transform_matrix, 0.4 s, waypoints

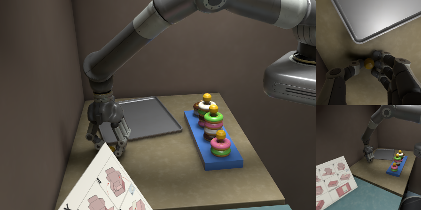R 551 432 24, -2 -1 -100, -89 -45 2, 25, tips 0 -23 175, 30 20 178, 0 25 178, -30 20 177. Camera -207 1144 629, 56 -72 -40, -80 -60 -3
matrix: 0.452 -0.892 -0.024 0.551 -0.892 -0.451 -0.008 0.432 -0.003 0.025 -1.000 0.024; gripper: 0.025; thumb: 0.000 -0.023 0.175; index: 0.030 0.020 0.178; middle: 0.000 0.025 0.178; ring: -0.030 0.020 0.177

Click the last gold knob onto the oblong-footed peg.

matrix: 0.452 -0.892 -0.023 0.547 -0.892 -0.451 -0.008 0.418 -0.003 0.024 -1.000 0.049; gripper: 0.010; thumb: 0.000 -0.019 0.173; middle: 0.000 0.018 0.176; ring: -0.030 0.019 0.177
